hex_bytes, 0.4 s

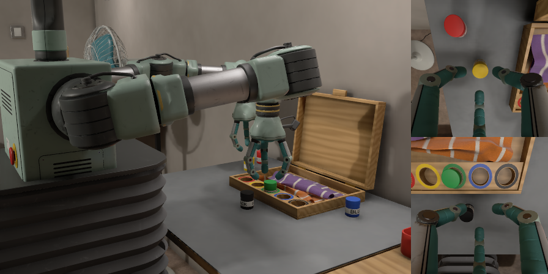R 153 350 1127, 0 100 0, -1 0 -100, 49, tips 0 -33 146, 28 17 147, -28 16 146. L 140 364 1480, 9 100 4, 86 -6 -50, 50, tips 0 33 146, 28 -17 146, -29 -17 146. Base. Camera 451, 0 22 98, 100 1 0

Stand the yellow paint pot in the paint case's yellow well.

7E37FB80B800800800A5F800800800800800800800800800801801802800800800A6B800800800800800800800800800800800800
